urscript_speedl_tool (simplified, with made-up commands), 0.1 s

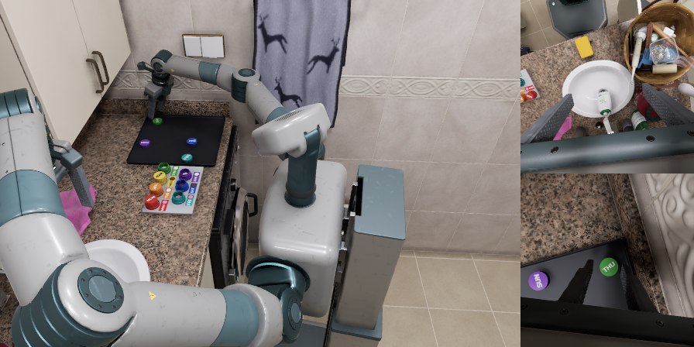R -444 975 1461, -30 94 15, 46 1 89, 51. L -378 618 533, 0 100 0, -22 0 -98, 128. Base. Camera 1918, -1 67 74, 100 1 0

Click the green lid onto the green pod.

right: speedl(in_tool([-0.005, -0.001, 0.016, -0.03, 0.00, 0.05]), a=5)
right: rq_move(154)
left: speedl(in_tool([0.000, 0.000, 0.000, 0.00, 0.00, 0.00]), a=5)
left: rq_move(0)
set_base([0.000, 0.000, 0.00])
